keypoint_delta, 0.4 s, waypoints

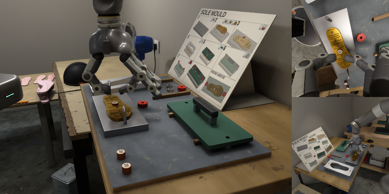R -93 254 690, 0 100 0, 100 0 -5, 20, tips 0 -23 158, 30 118 163, 0 20 160, -30 117 163. Base. Camera 332, -1 36 93, 100 3 0

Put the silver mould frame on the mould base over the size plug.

R500487500496501501505500500t500499500i500505495m500501500r500507494 B500500499
